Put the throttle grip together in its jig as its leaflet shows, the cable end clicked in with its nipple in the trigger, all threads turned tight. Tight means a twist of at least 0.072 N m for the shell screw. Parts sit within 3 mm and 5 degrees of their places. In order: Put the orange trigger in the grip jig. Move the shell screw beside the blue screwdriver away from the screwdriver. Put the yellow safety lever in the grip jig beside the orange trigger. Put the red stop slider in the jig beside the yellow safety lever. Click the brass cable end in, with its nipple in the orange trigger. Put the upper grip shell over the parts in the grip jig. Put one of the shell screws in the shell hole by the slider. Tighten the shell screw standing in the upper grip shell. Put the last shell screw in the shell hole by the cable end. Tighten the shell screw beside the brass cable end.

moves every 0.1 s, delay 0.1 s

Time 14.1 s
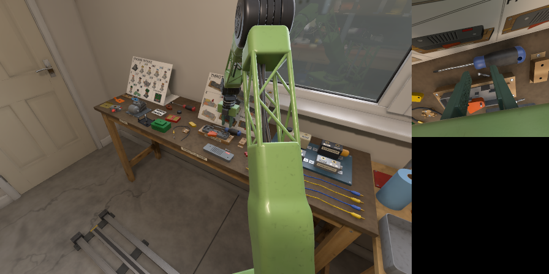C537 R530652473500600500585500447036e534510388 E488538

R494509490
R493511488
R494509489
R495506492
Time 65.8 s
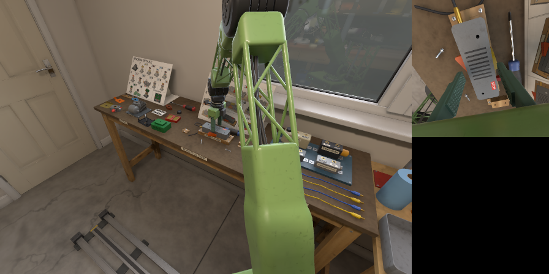C537 R515644460502600504553496584062e526498373 E488538

R515487463500497494500
R516504459497497493460
R516522459494497493460
R514533464492497494460
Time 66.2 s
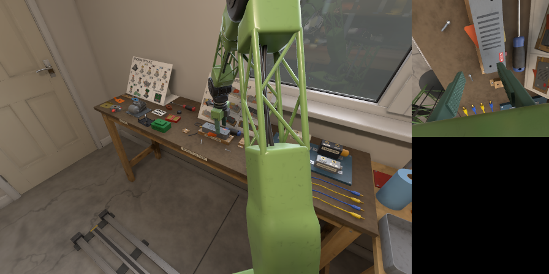C537 R521641444510599503549492587052e526493366 E488538

R511535473492497495470
R507529482494498497500
R503523491496500498500
R501517497497500499500
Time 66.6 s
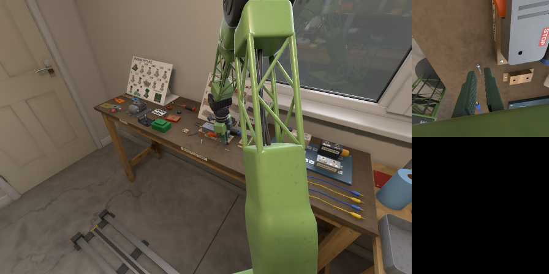C537 R525655433516598494545498589016e525498372 E488538

R500511499
R501506500499500500500
R500502500499500500500
hold
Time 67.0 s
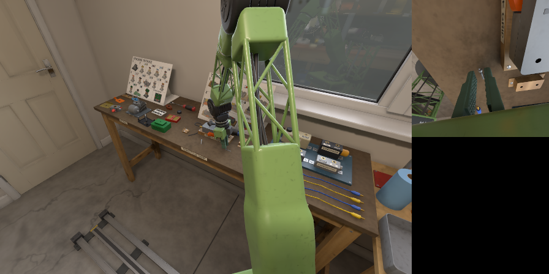C537 R526659433517598492545500589016e524500376 E488538

hold
hold
R501505500
R501510500
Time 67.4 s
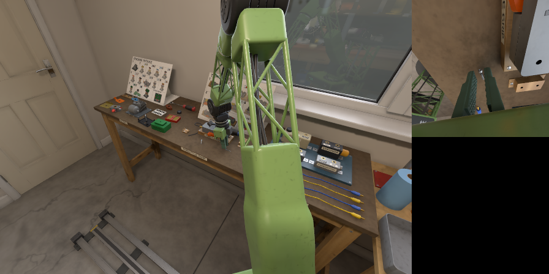C537 R525659433517598491545500589016e524501376 E488538

R500513500
R500512499
hold
R500502500500500500492
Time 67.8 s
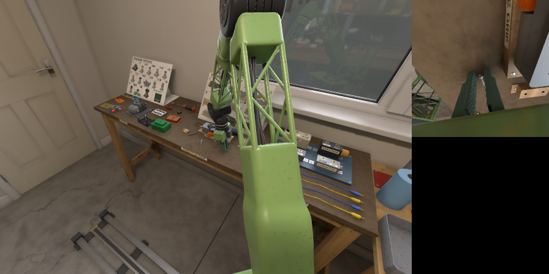C537 R526664433517598491545500589016e524503379 E488538

hold
hold
hold
R500500500500500500497
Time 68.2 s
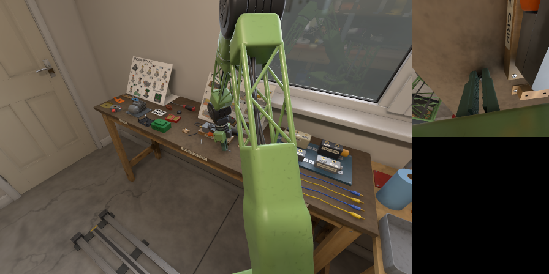C537 R526664433517598491545500589008e524503379 E488538

R500497501502500501500
R500492503505502502500
R499483506512506505500
R497477511519510509500
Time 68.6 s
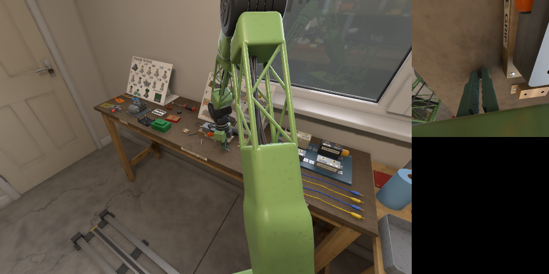C537 R525662434515599496547496588007e526499374 E488538

R497471515525514513500
R497470518529516515500
R498468518530517516500
R498468518529517517500
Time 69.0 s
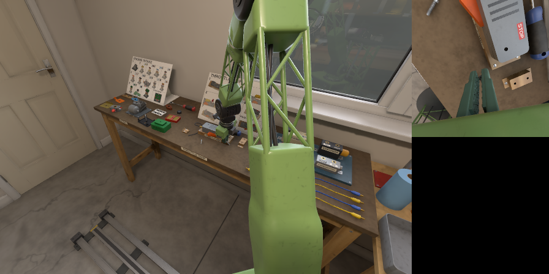C537 R524651440501596527564479574007e530491363 E488538

R499472517527516517500
R499477516525515517500
R500484516524514517500
R500491516523513517500
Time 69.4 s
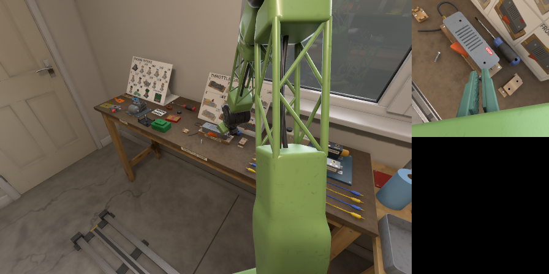C537 R524638448490573567587474542007e534487358 E488538

R501495515522512517500
R501496513522512517500
R502498513521511517500
R501503511518508514500
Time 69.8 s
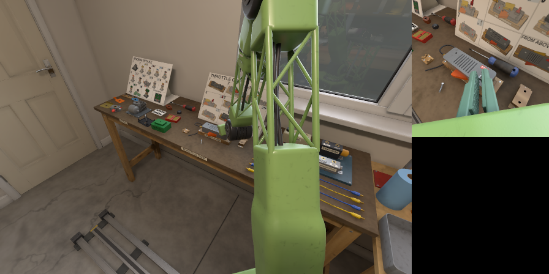C537 R524635453489549587597486520007e534493367 E488538

R501506508514506511500
R500507505508503506500
R500506502503501502500
R500503500
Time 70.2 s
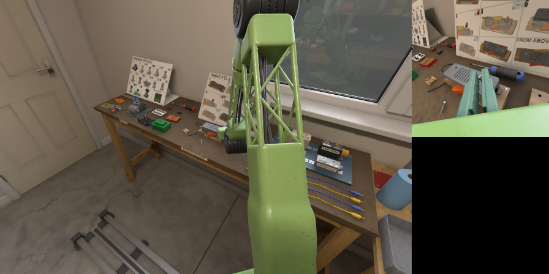C537 R525637456491529595600499510007e532504381 E488538

hold
hold
hold
hold
R500502501500500499500
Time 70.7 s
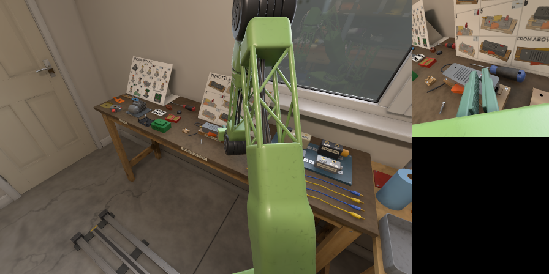C537 R525638457491528596600499510007e532505382 E488538

R500503501
R500504500500500499500
R500505499
R500506500
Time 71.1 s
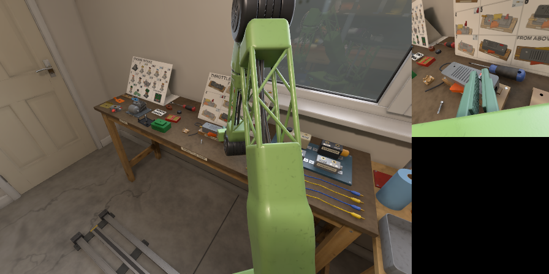C537 R525639457491528596600498510007e531507384 E488538

R500506501
R500505500
R500506500
R500506500
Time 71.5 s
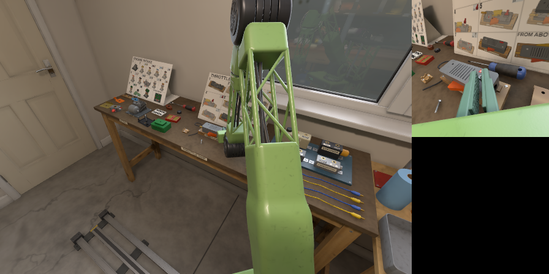C537 R525642457491528596600498510007e531509386 E488538

R500506500
R500506500
R500505500
R500503500
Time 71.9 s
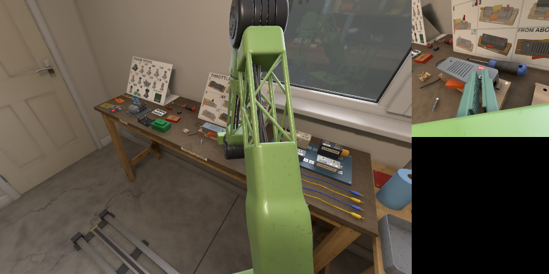C537 R525644457491528596600498510007e531511389 E488538

hold
hold
R501501500500500500508
hold
R500501500
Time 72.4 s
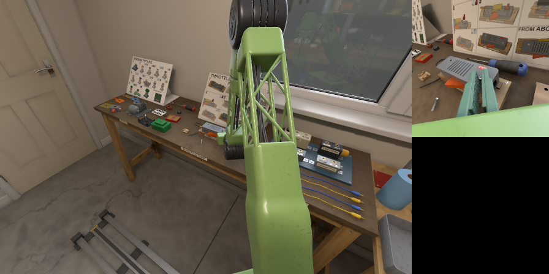C537 R525644457491528596600498510012e531511389 E488538

hold
R499500500499500500500
R500498500
R500496501496500499500
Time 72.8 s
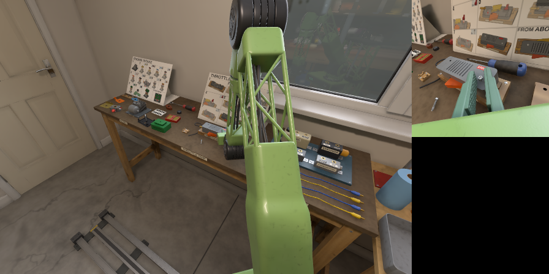C537 R525644457491528596600498510015e531511389 E488538

R500494501491500497500
R499493501486499496500
R499496501482499496500
R500498500480499496500
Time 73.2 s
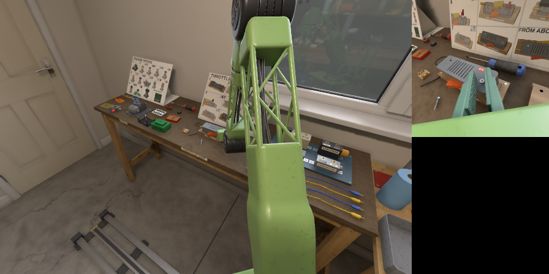C537 R525642457492543590599496511015e532500376 E488538

R500497499479498496500
R500497500479498496500
R500499499478498496500
R500503498477498496500
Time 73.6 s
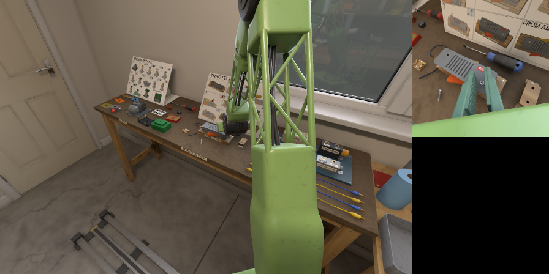C537 R525641457493568573599494515015e533491364 E488538

R501505497476498496500
R500507497476498496500
R500508496475497496500
R500509496474497496500
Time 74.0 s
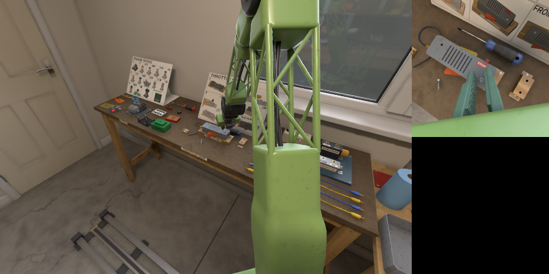C537 R525643456496589545598494521015e533491364 E488538

R500508495474497497500
R500509495476498497500
R500510496479499498500
R500511497485499499500
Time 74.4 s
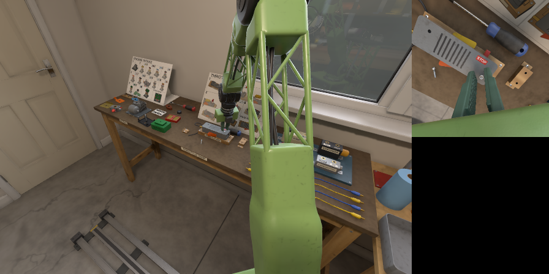C537 R525647455499599510597498526015e531498373 E488538

R501509498493499500500
R500505498498500500500
hold
hold
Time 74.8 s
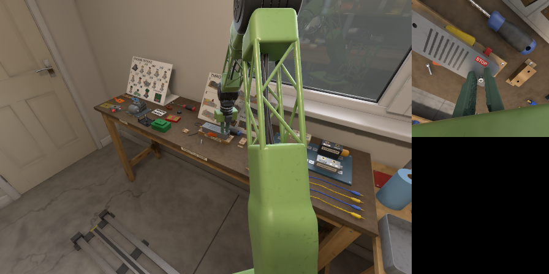C537 R525650454500600500596500526016e531500377 E488538

R500500501500500500495
hold
hold
R499500500
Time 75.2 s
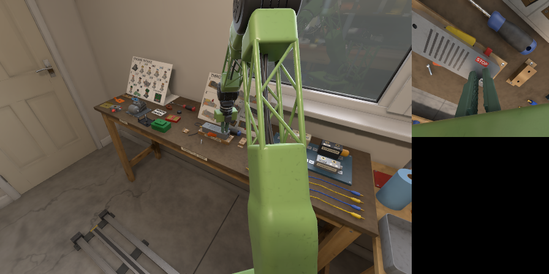C537 R525650454500600500596500526010e531501377 E488538

R496500501
R497500498
R499500493
R501500487
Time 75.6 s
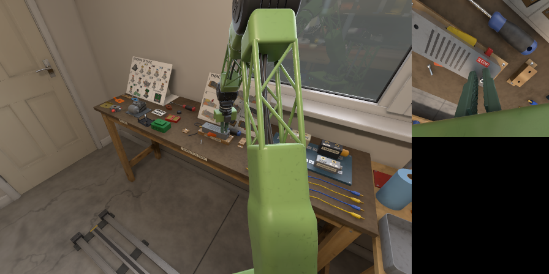C537 R524650453500600500596500527011e531500376 E488538

R502500485
R504500489
R506500496
R505500503
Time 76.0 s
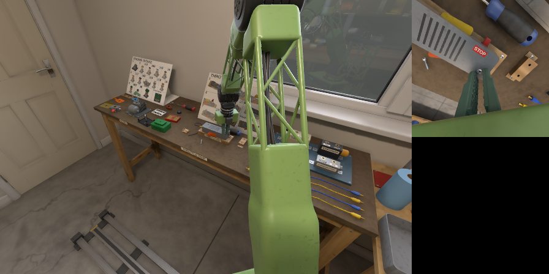C537 R526650449500600501596500526010e532498374 E488538

R501500509
R499500514
R498501516
R497500511500500499500
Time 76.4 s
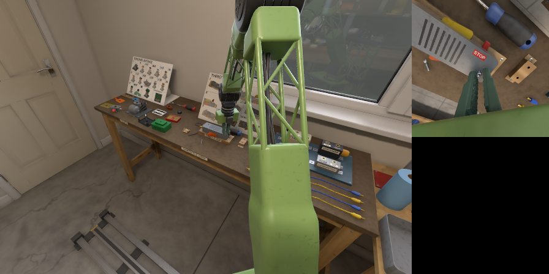C537 R526650452499600500596501527011e532500376 E488538

R495500504
R496500497
R499500491
R502500487
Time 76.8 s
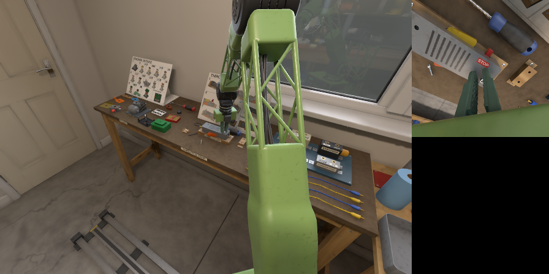C537 R524650453500600500596500527011e531500376 E488538

R502500485
R504500489
R506499496
R505500503
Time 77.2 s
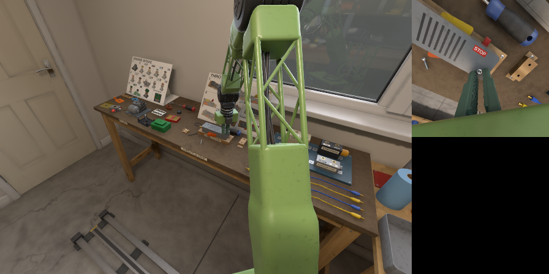C537 R526650449501600500596499527010e532498374 E488538

R501501510
R499501514
R498500515
R497500511
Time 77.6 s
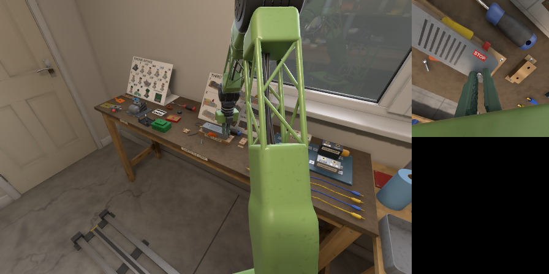C537 R526650452500600499596500527011e532500376 E488538

R494500505
R495500497
R499500490
R502500486
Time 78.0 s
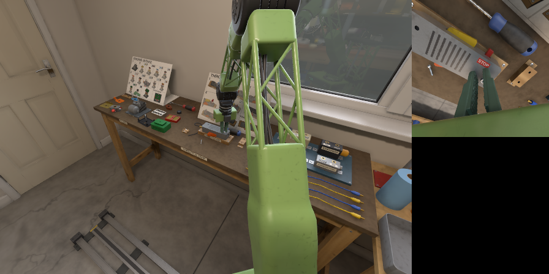C537 R524650453500600500596500527011e531500376 E488538

R502499485
R504500489
R506500496
R505500504
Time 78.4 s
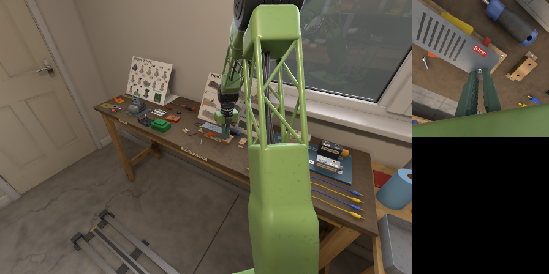C537 R526650449501600500596499527010e532499374 E488538

R501500510
R499500514
R498500515
R497500511
